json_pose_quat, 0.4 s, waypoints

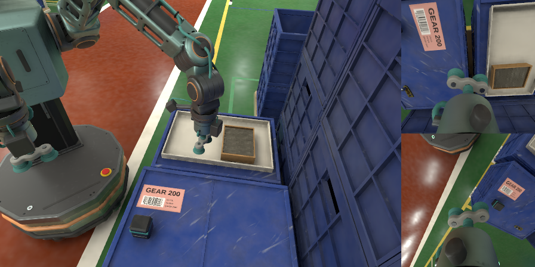R 511 12 760, 0 0 -100, 0 100 0, 40. L 582 379 650, 0 0 -100, -45 89 0, 40. Camera 950 86 1137, -58 44 -69, 59 81 3
{"right": {"position": [0.511, 0.012, 0.760], "rotation": [0.000, 0.000, -1.000, 0.000], "gripper": 0.040}, "left": {"position": [0.582, 0.379, 0.650], "rotation": [0.000, -0.233, 0.973, 0.000], "gripper": 0.040}}

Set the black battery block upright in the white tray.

{"left": {"position": [0.623, 0.235, 0.650], "rotation": [0.002, -0.159, 0.987, -0.003]}}
